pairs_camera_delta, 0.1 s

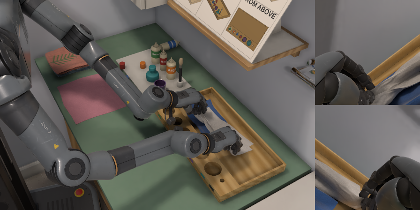R 237 139 1205, 38 51 77, 80 -60 0, 0, tips 16 45 121, 24 57 124, 6 57 124, -13 51 121. L 151 25 1321, 39 51 77, -80 60 1, 0, tips 18 -48 120, 25 -61 125, 6 -57 125, -13 -52 121. Camera 991, -1 -72 -69

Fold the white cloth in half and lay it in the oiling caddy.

R: position x=-8 y=+9 z=+3 rotation rx=-1.7 ry=-1.9 rz=+2.1 thumb thumb_x=+6 thumb_y=+26 thumb_z=-14 index index_x=-2 index_y=-20 index_z=-10 middle middle_x=+0 middle_y=-11 middle_z=-5 ring ring_x=+0 ring_y=+0 ring_z=+0 | L: position x=-7 y=+9 z=+2 rotation rx=-1.4 ry=-2.0 rz=+2.2 thumb thumb_x=+3 thumb_y=-24 thumb_z=-14 index index_x=-2 index_y=+21 index_z=-9 middle middle_x=+0 middle_y=+12 middle_z=-6 ring ring_x=+0 ring_y=+0 ring_z=+0
